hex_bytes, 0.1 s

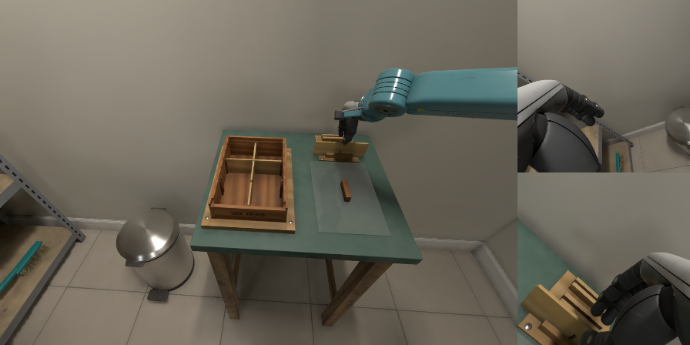R 238 397 528, 0 100 7, 6 -7 100, 18, tips 15 31 124, 21 63 125, 4 63 125. L -448 9 90, 0 100 0, 35 0 -94, 96, tips 15 12 123, 21 -106 124, 4 -106 125. Base. Head -20 46. Camera 480, 0 71 70, 100 0 0

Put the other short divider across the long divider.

7BB81A804800800800D06800800800800800800800800800800800800800800800000800800800800800800800800800800800800800800
